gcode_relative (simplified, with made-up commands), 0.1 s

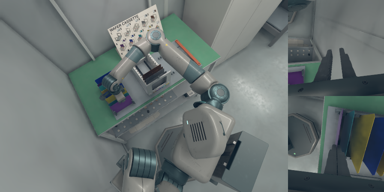R 552 -11 1011, 0 0 -100, 91 -42 0, 0. L 248 288 1303, 24 37 -90, 6 92 39, 20. Base. Camera 147 148 1948, 29 -25 -92, -83 -54 -12

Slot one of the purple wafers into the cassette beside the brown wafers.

T1 G91 G1 X0.3 Y-0.2 Z18.6
